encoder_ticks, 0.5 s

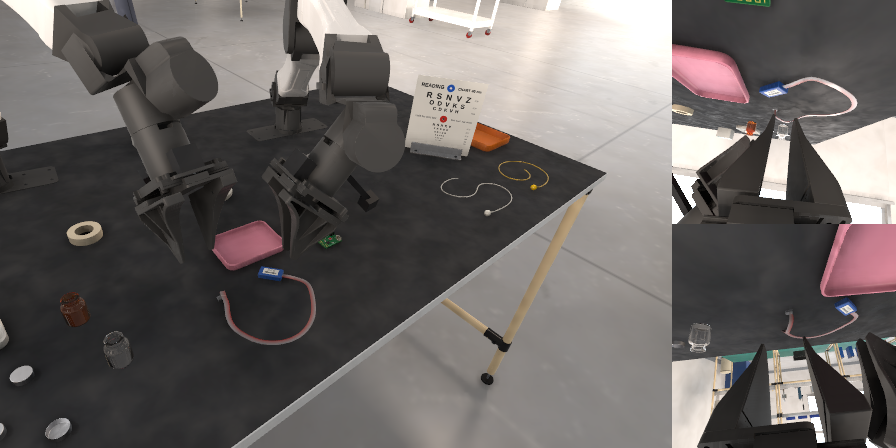R joints 31 22 95 28 103 15, 476 -79 69, 60 10 -80, -20 98 -3, 39. L joints 21 52 49 63 50 -65, 524 42 54, -3 -67 -74, 100 -3 -1, 19. Camera 899 -188 418, -63 51 -59, 58 81 8
2403,2299,3130,2361,3218,2216,39,2283,2637,2608,2765,2622,1307,19

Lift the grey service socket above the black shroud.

2381,2186,3238,2356,3083,2045,39,2324,2603,2735,2599,2610,1412,19
